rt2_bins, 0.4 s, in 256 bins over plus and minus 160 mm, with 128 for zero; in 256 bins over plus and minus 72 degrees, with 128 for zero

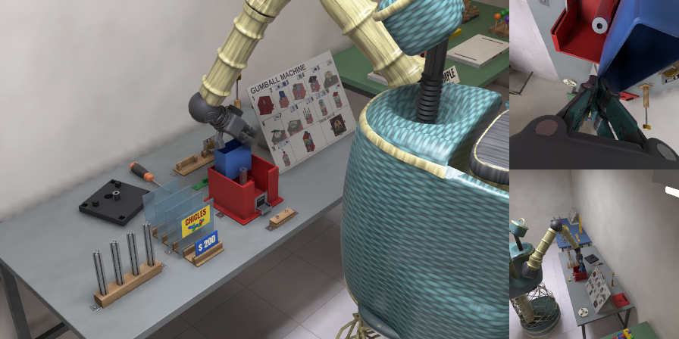R 636 -190 205, -12 -70 -70, 99 -16 -1, 2. Base. Camera -340 1161 1191, 48 -68 -55, -82 -58 0

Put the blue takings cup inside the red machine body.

0 128 127 105 128 128 128 254 128 128 128
